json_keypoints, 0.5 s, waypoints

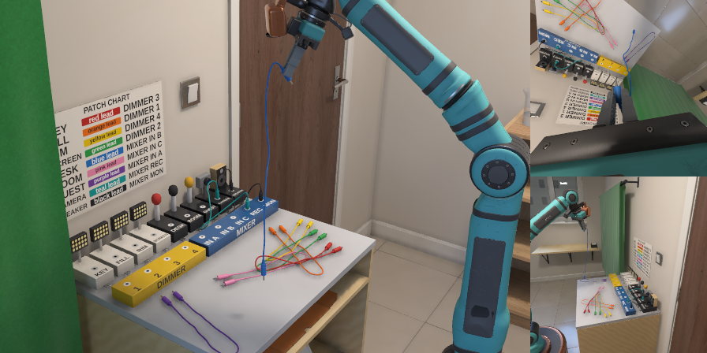R 450 312 576, 17 37 -91, -90 43 1, 11. Camera -710 1126 949, 76 -50 -41, -54 -84 2
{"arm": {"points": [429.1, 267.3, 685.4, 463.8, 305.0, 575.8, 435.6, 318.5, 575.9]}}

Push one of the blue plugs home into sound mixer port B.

{"arm": {"points": [429.9, 267.5, 685.5, 458.9, 307.3, 575.6, 440.7, 315.7, 575.7]}}
